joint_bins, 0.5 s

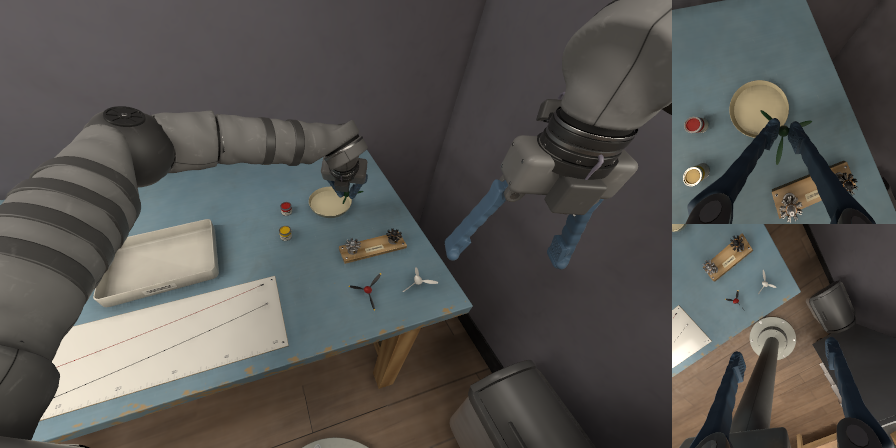R joints 105 52 -80 129 -113 125 -144, 367 -195 308, 0 0 -100, 0 -100 0, 124. L joints 91 15 -108 75 -131 69 -132, 711 41 100, 48 -3 -87, -7 -100 -1, 15. Camera 99 8 626, 68 7 -73, 10 -99 0

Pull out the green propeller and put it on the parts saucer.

128 128 128 128 128 128 128 255 114 126 129 96 144 114 101 1
